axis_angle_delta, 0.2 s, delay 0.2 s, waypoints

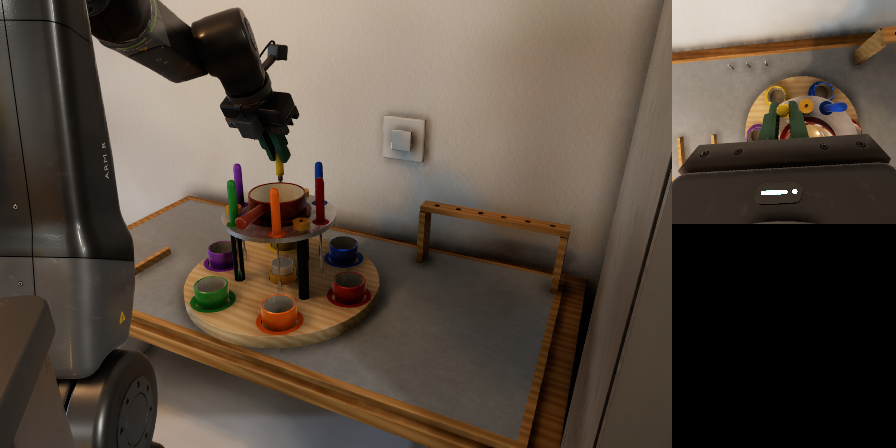R 543 -255 236, 38 -32 -87, -65 -76 0, 12. Base. Camera -337 -146 511, 88 -21 -42, -23 -97 -1

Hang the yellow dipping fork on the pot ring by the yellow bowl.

position: 0.0 0.0 -4.0; rotation: 0.06 -0.27 -0.96 0.5; gripper: 0.8
base: 0.0 0.0 0.1
